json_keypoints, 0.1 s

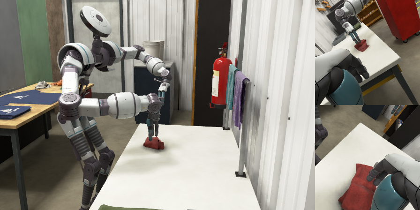R 625 -220 871, 3 -11 -99, -23 97 -11, 92, tips 21 2 153, 30 114 154, 6 114 154. L 455 355 923, 4 -17 -98, -26 95 -17, 76, tips 21 -10 153, 30 -106 155, 6 -106 154. Base. Camera 1280 -1705 1502, -37 89 -26, 92 39 0
{"right": {"points": [621.7, -207.2, 990.0, 637.9, -274.3, 877.0, 612.3, -166.3, 864.5], "thumb": [21.1, 1.9, 153.2], "index": [30.1, 114.2, 154.4], "middle": [5.6, 113.9, 154.5]}, "left": {"points": [450.4, 374.8, 1041.7, 442.6, 400.3, 915.1, 467.9, 308.8, 931.8], "thumb": [21.2, -9.6, 153.0], "index": [29.8, -106.2, 154.5], "middle": [5.8, -106.4, 154.2]}, "base": [0.0, 0.0, 0.000]}

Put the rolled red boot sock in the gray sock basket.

{"right": {"points": [620.9, -199.9, 974.2, 637.5, -273.2, 865.1, 612.9, -165.3, 846.6], "thumb": [21.2, 1.6, 153.2], "index": [30.0, 114.4, 154.4], "middle": [5.6, 113.8, 154.5]}, "left": {"points": [450.3, 374.9, 1041.6, 442.5, 400.4, 915.0, 467.9, 308.9, 931.8], "thumb": [21.1, -9.9, 153.0], "index": [29.7, -106.6, 154.5], "middle": [5.9, -105.8, 154.2]}, "base": [0.0, -0.1, 0.000]}
